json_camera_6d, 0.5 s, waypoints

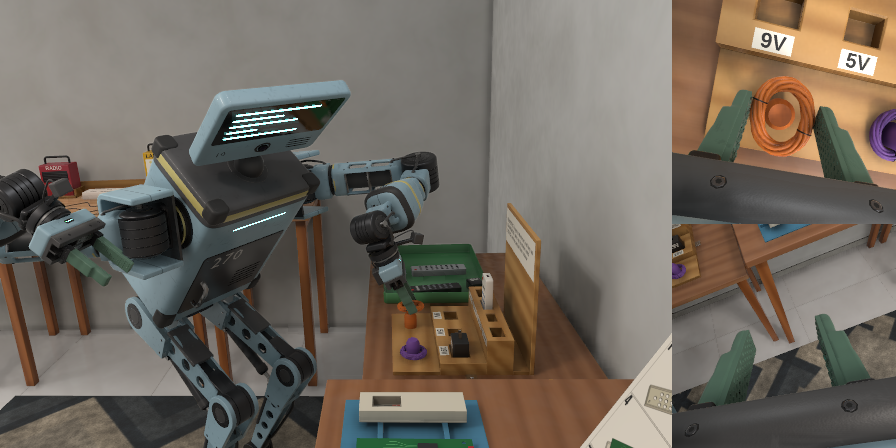R -366 77 933, 80 60 -5, -27 29 -92, 50. L 176 185 1332, 47 85 23, -8 30 -95, 52. Base. Camera 643, -5 -96 -29
{"right": {"position": [-0.366, 0.077, 0.933], "rotation": [0.537, -0.749, -0.389, -0.269, 0.285, -0.920], "gripper": 0.050}, "left": {"position": [0.176, 0.185, 1.332], "rotation": [0.876, -0.431, -0.214, -0.084, 0.300, -0.950], "gripper": 0.052}, "base": [0.000, 0.000, 0.000]}

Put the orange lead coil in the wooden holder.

{"right": {"position": [-0.366, 0.077, 0.933], "rotation": [0.537, -0.749, -0.389, -0.269, 0.285, -0.920], "gripper": 0.050}, "left": {"position": [0.176, 0.196, 1.335], "rotation": [0.880, -0.427, -0.207, -0.084, 0.289, -0.954], "gripper": 0.051}, "base": [0.000, 0.000, 0.000]}
